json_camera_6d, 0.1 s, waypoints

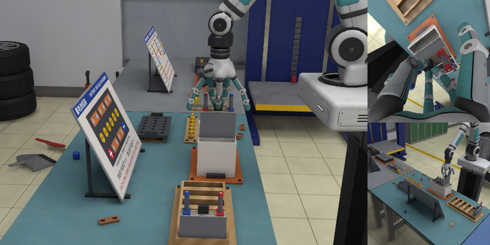R 108 -59 1463, -1 94 35, 4 -34 94, 8, tips 0 -12 146, 89 -29 145, 7 10 146, -7 10 146, -89 -29 145. Base. Camera 684, 1 -94 -34
{"arm": {"position": [0.108, -0.059, 1.463], "rotation": [-0.999, -0.025, 0.037, 0.043, -0.345, 0.938], "gripper": 0.008, "thumb": [0.000, -0.012, 0.146], "index": [0.089, -0.029, 0.145], "middle": [0.007, 0.010, 0.146], "ring": [-0.007, 0.010, 0.146], "little": [-0.089, -0.029, 0.145]}, "base": [0.000, 0.000, 0.000]}

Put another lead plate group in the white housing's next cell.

{"arm": {"position": [0.108, -0.057, 1.463], "rotation": [-0.999, -0.026, 0.037, 0.043, -0.345, 0.938], "gripper": 0.008, "thumb": [0.000, 0.014, 0.128], "index": [0.089, -0.029, 0.145], "middle": [0.000, -0.011, 0.132], "ring": [0.001, -0.012, 0.131], "little": [-0.090, -0.029, 0.144]}, "base": [0.000, 0.000, 0.000]}
